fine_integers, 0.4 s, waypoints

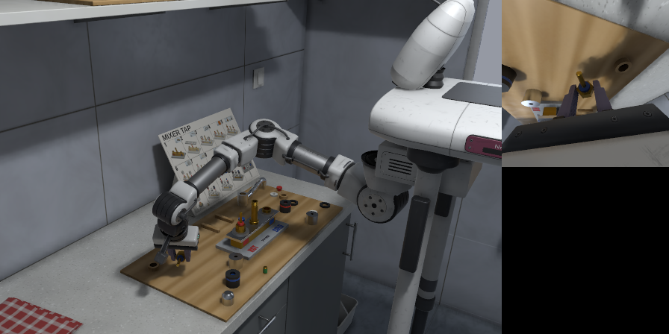R 682 277 63, 23 -40 -89, 87 49 0, 29. Base. Camera -73 1123 801, 50 -78 -39, -84 -55 3
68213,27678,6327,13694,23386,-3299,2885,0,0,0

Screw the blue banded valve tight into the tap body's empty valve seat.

70274,25013,7048,15582,26707,-550,23,-3,0,0
